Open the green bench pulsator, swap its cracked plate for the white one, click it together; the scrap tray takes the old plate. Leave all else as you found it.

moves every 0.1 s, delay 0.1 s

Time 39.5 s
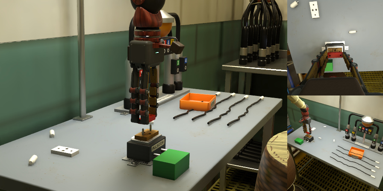C512 R501563498500600500548500588055e562418458

R536498507
R546500509
R551506511
R548515510
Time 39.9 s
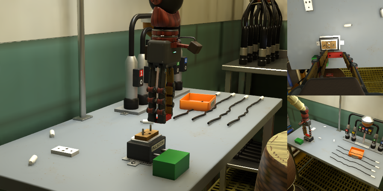C512 R514563500499600500548501588055e570416457

R533530507
R516542503
R505541501
R502531500
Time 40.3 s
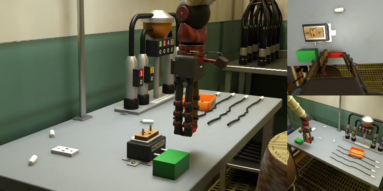C512 R528574503500600499548501588055e570419462

R502520498
R503513498500500501512
R502506499
hold
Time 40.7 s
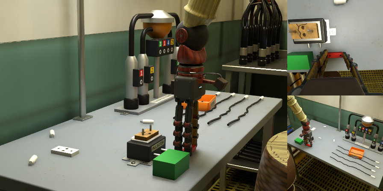C512 R529585503500600500548500588055e564424468

hold
hold
hold
hold
